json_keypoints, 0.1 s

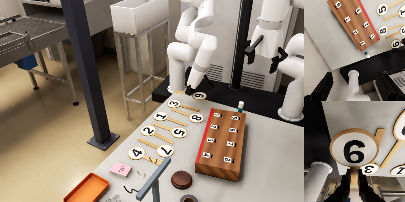R 268 -162 898, -1 -33 -94, 100 -3 0, 17. L 383 170 1158, 1 -2 -100, -43 -90 1, 89. Camera 1354 257 1628, -71 -43 -56, -48 87 -6
{"right": {"points": [269.7, -122.5, 1011.2, 250.0, -161.4, 897.9, 286.9, -162.4, 897.8]}, "left": {"points": [382.5, 172.0, 1278.2, 359.6, 120.8, 1158.9, 406.9, 218.9, 1157.5]}}

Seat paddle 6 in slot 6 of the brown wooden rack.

{"right": {"points": [278.7, -131.3, 1039.4, 266.4, -152.3, 921.5, 286.4, -152.7, 921.1]}, "left": {"points": [382.6, 172.0, 1278.2, 359.7, 120.8, 1158.9, 407.0, 219.0, 1157.5]}}
